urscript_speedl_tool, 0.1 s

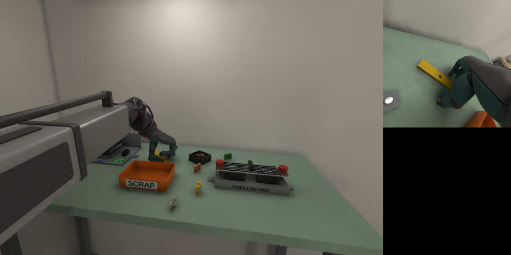R -100 319 679, 0 100 0, 83 0 56, 16, tips 17 23 104, 17 72 105, 6 36 87, -9 32 78, -18 32 70. Base. Camera 1157, 1 27 96, 100 -2 0

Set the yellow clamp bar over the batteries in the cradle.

speedl(in_tool([0.004, 0.000, 0.026, 0.00, 0.00, 0.00]), a=5)
rq_move(210)
set_thumb([0.000, 0.000, 0.000])
set_index([0.000, 0.000, 0.000])
set_middle([0.000, 0.000, 0.000])
set_ring([0.000, 0.000, 0.000])
set_little([0.000, 0.000, 0.000])
set_base([0.000, 0.000, 0.00])
